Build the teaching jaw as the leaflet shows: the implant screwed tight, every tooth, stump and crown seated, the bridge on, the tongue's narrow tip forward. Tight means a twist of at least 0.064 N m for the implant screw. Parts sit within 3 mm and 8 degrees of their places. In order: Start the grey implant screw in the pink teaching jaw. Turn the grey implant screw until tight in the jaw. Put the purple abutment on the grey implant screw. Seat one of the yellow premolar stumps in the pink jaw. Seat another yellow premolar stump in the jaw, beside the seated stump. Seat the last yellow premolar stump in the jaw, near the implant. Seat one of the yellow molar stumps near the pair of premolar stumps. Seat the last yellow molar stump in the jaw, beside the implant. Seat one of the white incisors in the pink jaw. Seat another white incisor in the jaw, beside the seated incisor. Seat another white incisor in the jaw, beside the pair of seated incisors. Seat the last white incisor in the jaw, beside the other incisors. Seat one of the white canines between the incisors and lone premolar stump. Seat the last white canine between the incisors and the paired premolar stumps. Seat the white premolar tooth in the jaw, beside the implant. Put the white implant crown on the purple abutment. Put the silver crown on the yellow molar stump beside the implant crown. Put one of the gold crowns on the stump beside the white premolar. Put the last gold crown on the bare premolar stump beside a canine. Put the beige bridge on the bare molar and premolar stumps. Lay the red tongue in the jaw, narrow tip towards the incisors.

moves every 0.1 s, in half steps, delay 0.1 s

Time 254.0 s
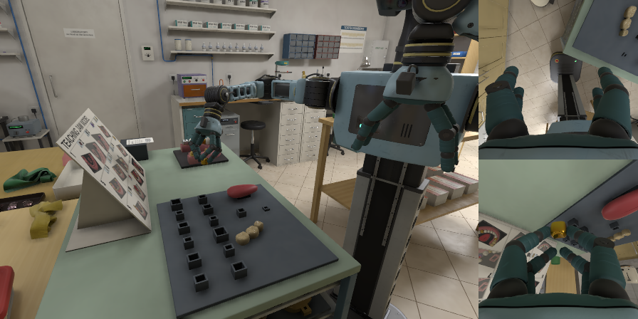C521 R471568447477584452590500456019t518483632i519518632m481510629r481490629e537521528 L570529349500600500431500572112t519566631i519434631m481434631r481566631e631508318

R495500644502538501500e594506541
R495498644502538501500e588504531
R494500643502538501500e581510522
R494500643501536498500
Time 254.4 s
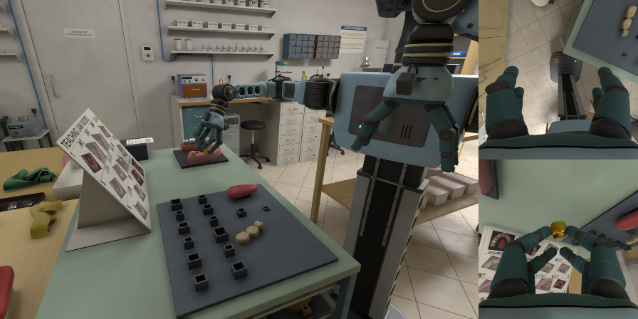C521 R469568468468584457580500439019t518483632i519518632m481510629r481490629e550522533 L570529349500600500431500572112t519566631i519434631m481434631r481566631e631508318

R495502641501532498500
R496504635501528498500
R498504623502520501500
R499506605502512501500e530512503
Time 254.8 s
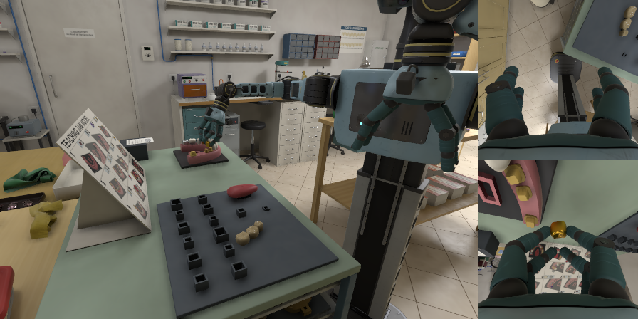C521 R468569492461585464567499426019t518483632i519518632m481510629r481490629e561523536 L570529349500600500431500572112t519566631i519434631m481434631r481566631e632507318

R500506582502506501500
R500510557
R501508535
R502506517
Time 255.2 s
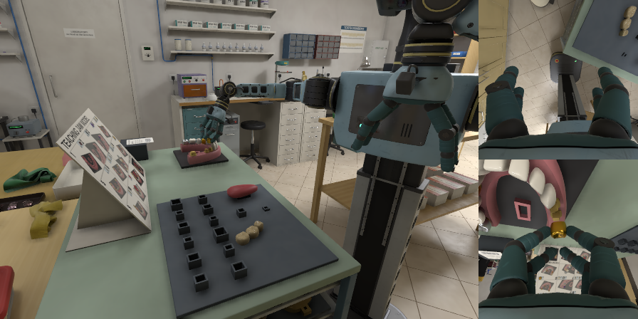C521 R467570505460585465565500424019t518483632i519518632m481510629r481490629e565525536 L570529349500600500431500572112t519566631i519434631m481434631r481566631e631508318

hold
hold
hold
R502502501500514500500
R501508503500526500500
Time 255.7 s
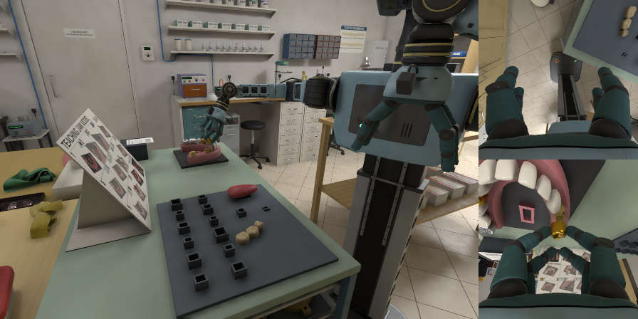C521 R467571507459585466563500423019t518483632i519518632m481510629r481490629e566525536 L570529349500600500431500572112t519566631i519434631m481434631r481566631e631507318

R503518504500532500500
R503524502500526500500
R504530500
R502532501
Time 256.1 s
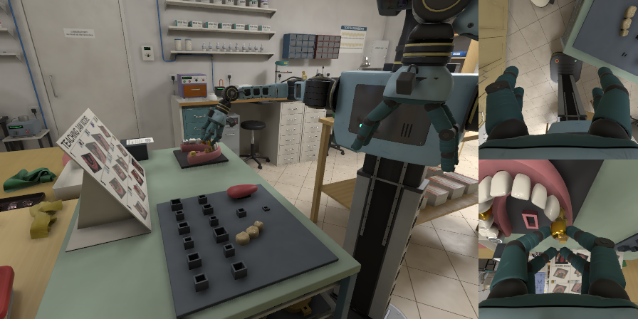C521 R467575507455585473551500414019t518483632i519518632m481510629r481490629e567523536 L570529349500600500431500572112t519566631i519434631m481434631r481566631e631507318

R502528501
R502522501e498512499
hold
R503504499
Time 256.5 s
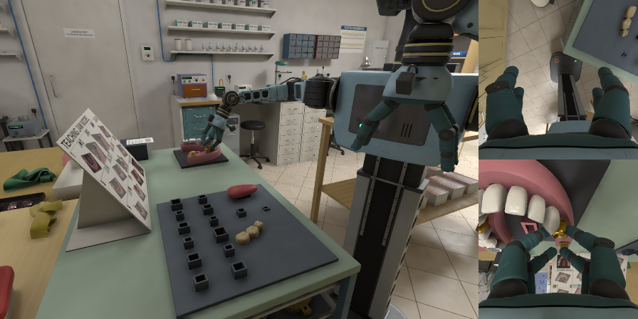C521 R467579507454585473550500413019t518483632i519518632m481510629r481490629e567525536 L570529349500600500431500572112t519566631i519434631m481434631r481566631e631507318

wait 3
Rt500504498i500493498
Rt500501500i500498500
Rt500499500i500501500m500501500r500499500
Rt500497500i500503500m500504500r500496500
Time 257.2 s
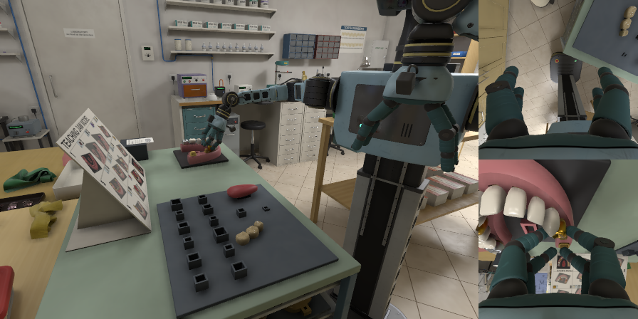C521 R467579507455585473550500413020t518482632i519519632m481510629r481490629e567525536 L570529349500600500431500572112t519566631i519434631m481434631r481566631e631507318

Rt500495499i500505499m500506500r500494500
Rt500493499i500507499m500510501r500490501
Rt500496500i500503500m500510502r500491502
R504496500t500499500r500493501
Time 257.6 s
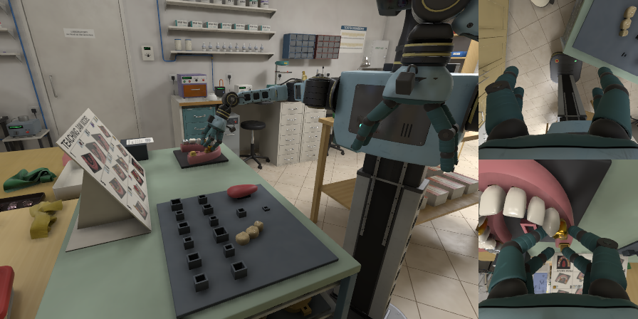C521 R467580507455585473550500413030t518477631i519523631m481515629r481484629e567525536 L570529349500600500431500572112t519566631i519434631m481434631r481566631e631507318

R504494500i500499500m500505501r500495501
R503482499
R504468497
R510454478i500499500
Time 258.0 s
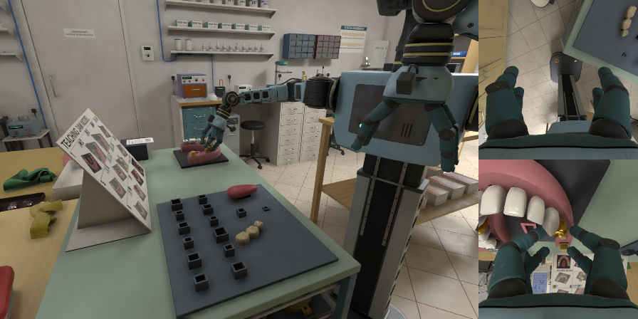C521 R467579507455585473550500413032t518476631i519524631m481523631r481477631e567525536 L570529349500600500431500572112t519566631i519434631m481434631r481566631e631507318

R517448452
R527454419501498498500e497484501
R534466393503498495500e484484500
R539480377505496491500e466480499
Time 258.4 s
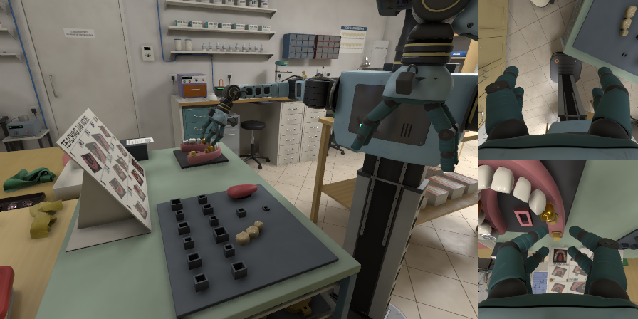C521 R470570498455585474550500414031t518476631i519524631m481523631r481477631e567521536 L570529349500600500431500572112t519566631i519434631m481434631r481566631e631507318

R539490368507494488500e446480498
R540496367508490486500e430482491
R541498365509490484500e411484483
R542500368509490484500e402492478
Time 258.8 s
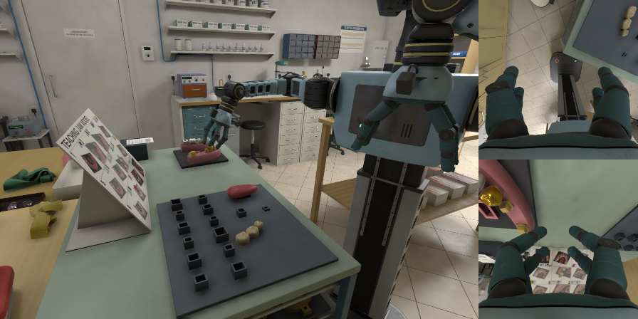C521 R475569479461589476552500415031t518476631i519523631m481523631r481477631e560519536 L570529349500600500431500572112t519566631i519434631m481434631r481566631e631507318

R543500366510490483500e386496462
R542500368511490483500
R542502368511490483500
R540500367510490485500
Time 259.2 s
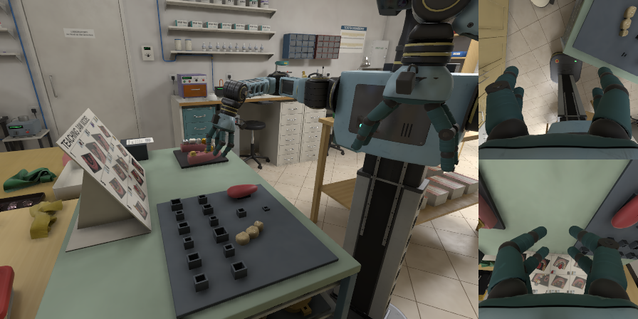C521 R483569454472594481558501418031t518476631i519523631m481523631r481477631e537517528 L570529349500600500431500572112t519566631i519434631m481434631r481566631e631507318

R543500366510490485500
R543500366510492485500
R543500366511492483500
R543502366511490483500
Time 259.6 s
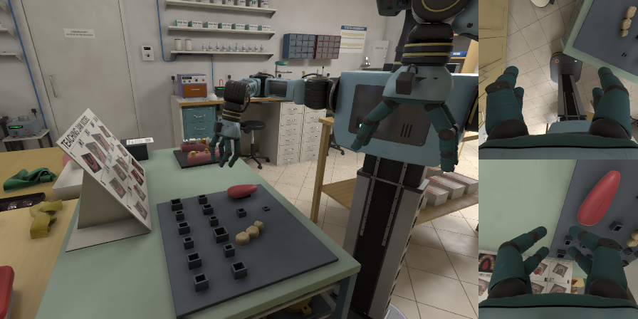C521 R489570434480597486561501421031t518476631i519523631m481523631r481477631e521518516 L570529349500600500431500572112t519566631i519434631m481434631r481566631e631507318

R543502366510490485500e418506360
R544502367510490485500e434502356
R544500367512490486500
R544504367511492488500
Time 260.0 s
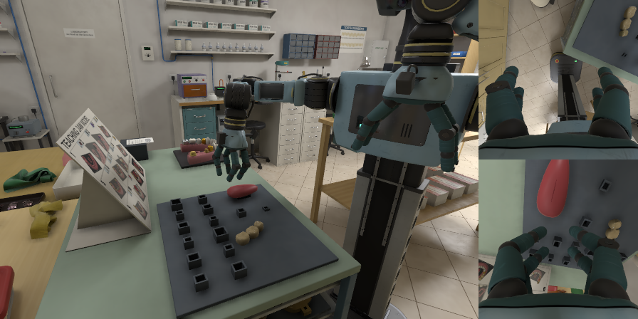C521 R496570409492599493566500425031t518476631i519523631m481523631r481477631e504520486 L570529349500600500431500572112t519566631i519434631m481434631r481566631e631507318

R543508369510492490500
R541518376508494490500
R537526388504494493500
R531538412
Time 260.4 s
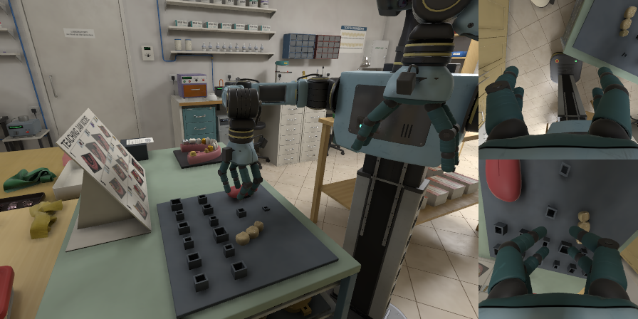C521 R503572387499600500569501427031t518476631i519523631m481523631r481477631e502521461 L570529349500600500431500572112t519566631i519434631m481434631r481566631e631507318

R523546435
R514546462
R506538481497500501500
R503524495
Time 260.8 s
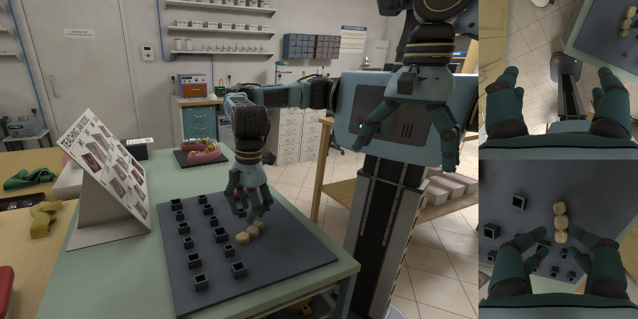C521 R507580376500600501570500428031t518476631i519523631m481523631r481477631e503524452 L570529349500600500431500572112t519566631i519434631m481434631r481566631e631507318

R500512500
hold
hold
hold
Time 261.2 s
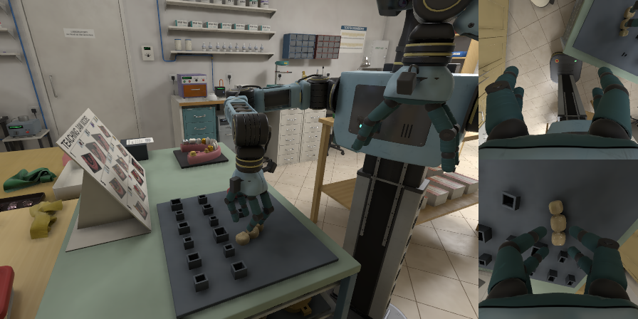C521 R507582375500600500570500428031t518476631i519523631m481523631r481477631e503525452 L570529349500600500431500572112t519566631i519434631m481434631r481566631e631507318

R502512501t500495500i500506500m500506500r500494500
R500528500
R501542498
R503546499i500502500
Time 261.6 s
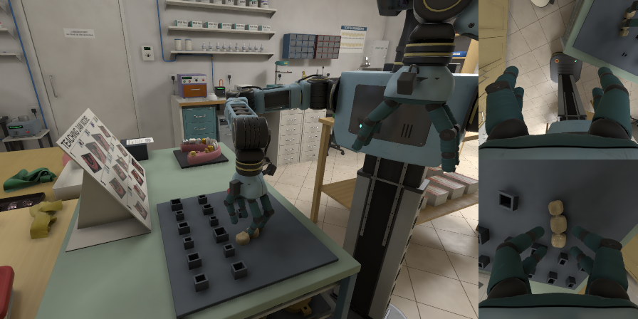C521 R507586375500600500570500428041t518471631i519529631m481528631r481472631e504527452 L570529349500600500431500572112t519566631i519434631m481434631r481566631e631507318

R502540501
R503530502
R503518504
R502508501
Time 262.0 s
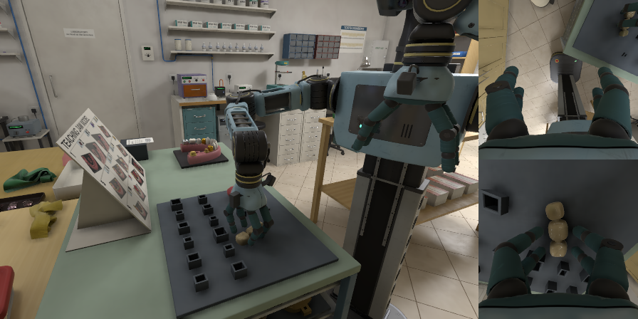C521 R507592375500600500570500428042t518471631i519529631m481529631r481471631e504529452 L570529349500600500431500572112t519566631i519434631m481434631r481566631e631507318

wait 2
R502498501
hold
Rt500512500i500488500m500488500r500512500
hold
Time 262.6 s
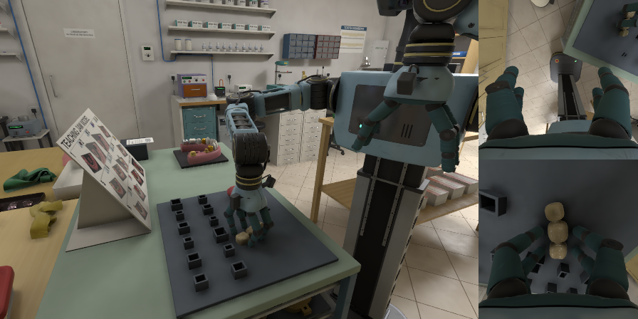C521 R507592375500600500570500428042t518471631i519529631m481529631r481471631e504529452 L570529349500600500431500572112t519566631i519434631m481434631r481566631e631507318

Rt500512500i500487500m500488500r500512500
R502498501t500501500i500497500m500494500r500506500
Rt500504498i500494497m500494498r500505498
Rt500507497i500488495m500489496r500510496
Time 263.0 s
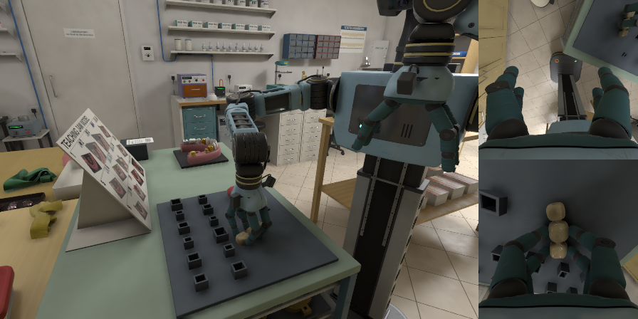C521 R507592375500600500570500428025t518480632i519521632m481521632r481479632e504529451 L570529349500600500431500572112t519566631i519434631m481434631r481566631e631507318

Rt500510496i500485494m500486494r500513494
Rr500513495
hold
Rt500508497
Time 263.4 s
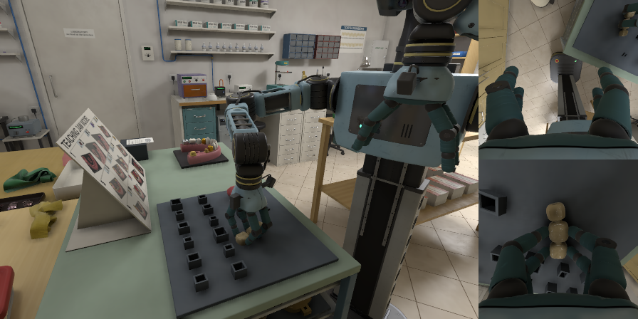C521 R507592375500600500570500428023t518481631i519520631m481520631r481480631e504529451 L570529349500600500431500572112t519566631i519434631m481434631r481566631e631507318

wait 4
R502494501
R502486501
R501472503
R500460504
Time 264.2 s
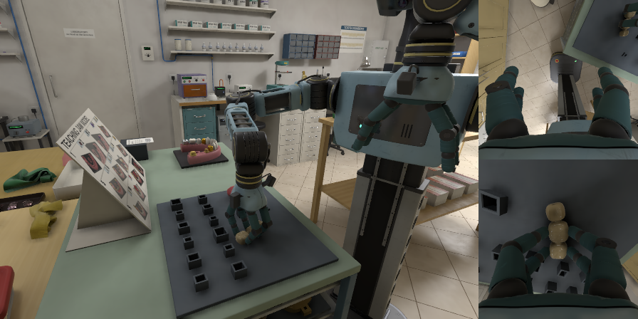C521 R507591375500600500570500428023t518481630i519520631m481520631r481480631e504529451 L570529349500600500431500572112t519566631i519434631m481434631r481566631e631507318

R499450511
R496442519
R488438534
R479440555e490472547
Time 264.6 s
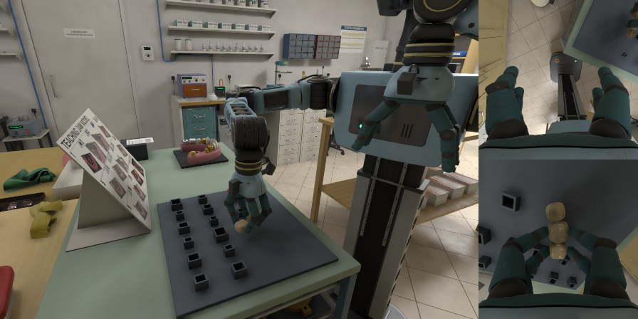C521 R506581378500600499570500428023t518481630i519520631m481520631r481480631e503525455 L570529349500600500431500572112t519566631i519434631m481434631r481566631e631507318

R471448577501502498500e489470569
R463458596501504498500e493480587
R457472611501506498500e498490602
R452484620503508499500e505490610
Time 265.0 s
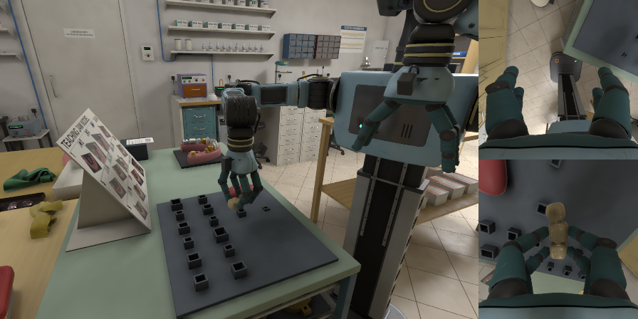C521 R501574389500600499569499427023t518481630i519520631m481520631r481480631e501522464 L570529349500600500431500572112t519566631i519434631m481434631r481566631e631508318

R451492626503508499500e514496611
R450496628503508499500e522496613
R449498629502508501500
R449500629502510501500
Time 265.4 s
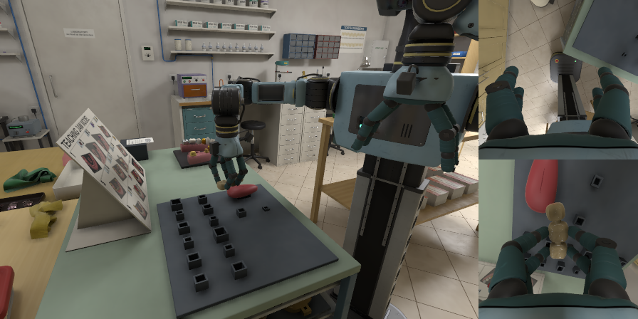C521 R492573410500600499566499424023t518481630i519520631m481520631r481480631e503521484 L570529349500600500431500572112t519566631i519434631m481434631r481566631e631507318

R450500630502510501500
R450500630503508499500
R450498628503508499500
R450498628503508499500
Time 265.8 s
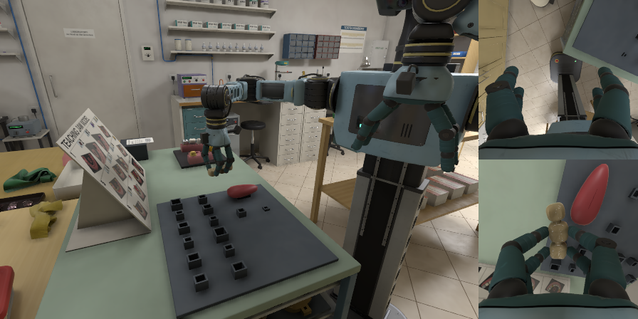C521 R483573432500600499562500421023t518481630i519520631m481520631r481480631e510520502 L570529349500600500431500572112t519566631i519434631m481434631r481566631e631507318

R450498628502508501500
R451500629502508501500
R451498629502508501500
R451498626502510501500
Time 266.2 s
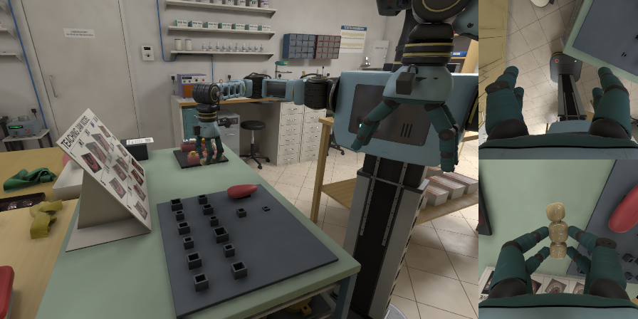C521 R473573456500600500557499418023t518481630i519520631m481520631r481480631e521518516 L570529349500600500431500572112t519566631i519434631m481434631r481566631e631507318

R451498626502508501500
R451498626502508501500e530500528
R452500624502506501500e524504523
R455500617502506501500
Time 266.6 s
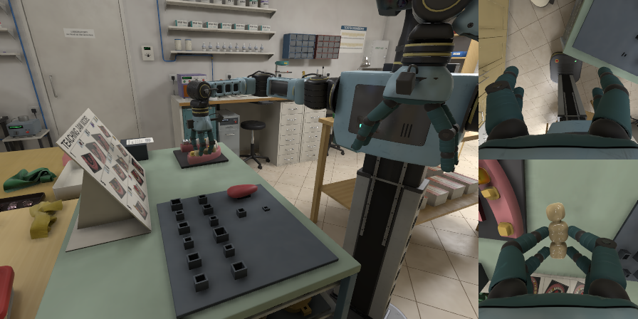C521 R465573477500600500554499416023t518481630i519520631m481520631r481480631e527518522 L570529349500600500431500572112t519566631i519434631m481434631r481566631e631508318

R461504604
R467506589
R474508568
R482508549
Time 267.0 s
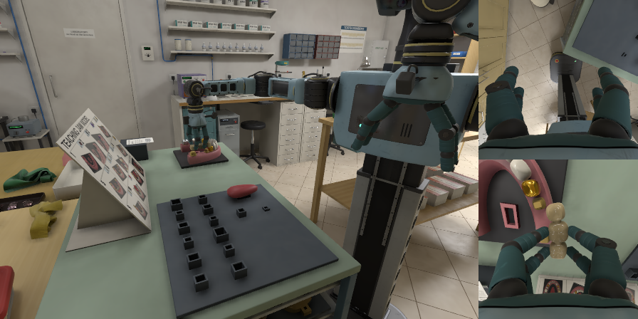C521 R458574494501600500552499415023t518481630i519520631m481520631r481480631e529518523 L570529349500600500431500572112t519566631i519434631m481434631r481566631e631507318

R491508529
R497504514
hold
hold
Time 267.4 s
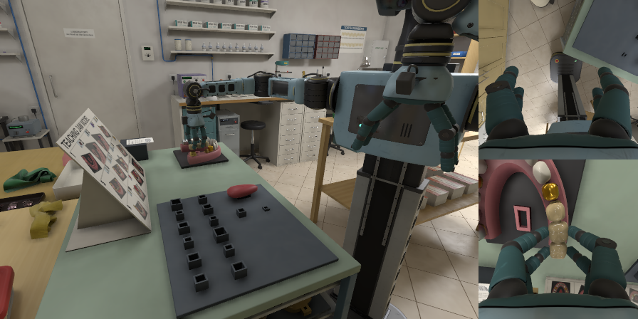C521 R457575497500600500552500415023t518481630i519520631m481520631r481480631e529517523 L570529349500600500431500572112t519566631i519434631m481434631r481566631e631507318

hold
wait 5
R504506500
R504514500
R504522500
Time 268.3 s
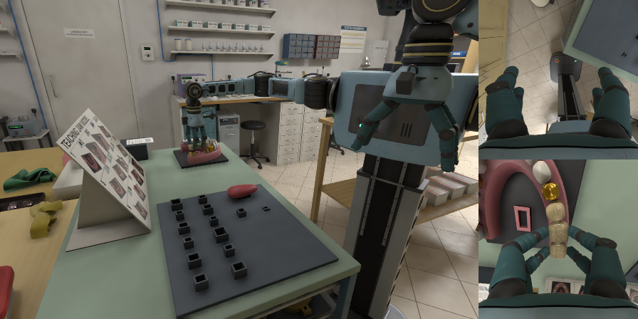C521 R457576497500600500552500415023t518481630i519520631m481520631r481480631e529517523 L570529349500600500431500572112t519566631i519434631m481434631r481566631e631507318

R504526500
R503524499
R503520499
R503512499
